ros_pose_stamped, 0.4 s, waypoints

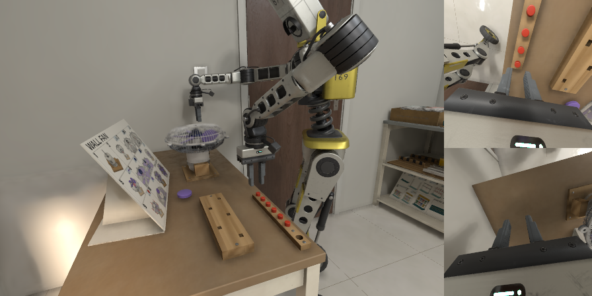R 598 -87 197, -1 0 -100, -56 83 1, 32. L 208 377 65, 0 -1 -100, 82 57 0, 25. Base. Camera 101 1026 371, 30 -91 -28, -95 -30 -6
right_pose: {position: {x: 0.5984, y: -0.0866, z: 0.1967}, orientation: {x: 0.295, y: -0.955, z: -0.003, w: 0.005}}
right_gripper: {position: 0.0322}
left_pose: {position: {x: 0.2075, y: 0.3771, z: 0.0647}, orientation: {x: 0.466, y: 0.885, z: -0.004, w: 0.003}}
left_gripper: {position: 0.0253}
base: {forward: 0.0000, left: 0.0000, turn_left: 0.000}

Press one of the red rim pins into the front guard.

right_pose: {position: {x: 0.5987, y: -0.0864, z: 0.1969}, orientation: {x: 0.295, y: -0.956, z: -0.001, w: 0.003}}
left_pose: {position: {x: 0.2000, y: 0.3801, z: 0.0527}, orientation: {x: 0.465, y: 0.885, z: -0.004, w: 0.002}}
base: {forward: 0.0001, left: -0.0001, turn_left: 0.000}
